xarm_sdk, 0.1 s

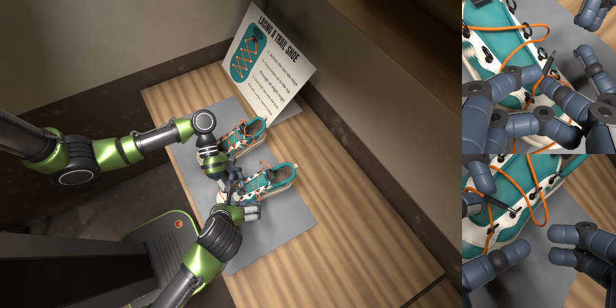R 478 -45 117, 74 7 -67, 55 -63 55, 14, tips 0 -16 129, 12 16 131, -12 15 131. L 472 26 110, 37 -65 -67, -78 -60 16, 0, tips 0 8 145, 12 -6 145, -12 22 98. Base. Camera 361 -136 800, 19 37 -91, 89 -45 0
right.set_servo_cartesian([478.0, -44.9, 117.0, 140.8, -30.1, 63.5])
right.set_gripper_position(96)
right.move_thumb(0.0, -16.0, 129.3)
right.move_index(11.5, 15.6, 130.8)
right.move_middle(-11.5, 15.1, 130.6)
left.set_servo_cartesian([471.9, 26.0, 110.0, 166.7, -46.7, -42.6])
left.set_gripper_position(0)
left.move_thumb(0.0, 8.3, 144.8)
left.move_index(11.5, -5.8, 145.0)
left.move_middle(-11.5, 21.7, 97.8)
base.move(0.0, 0.0, 0.0)

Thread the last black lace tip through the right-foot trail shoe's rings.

right.set_servo_cartesian([485.1, -47.9, 112.5, 153.9, -33.3, 59.1])
right.set_gripper_position(99)
right.move_thumb(0.0, -16.2, 129.8)
right.move_index(11.5, 16.5, 131.2)
left.set_servo_cartesian([476.2, 29.1, 109.0, 175.5, -45.3, -51.4])
left.move_thumb(0.0, 7.6, 144.4)
left.move_index(11.5, -4.6, 144.9)
left.move_middle(-11.5, 21.3, 98.1)
base.move(0.0, -0.1, 0.0)
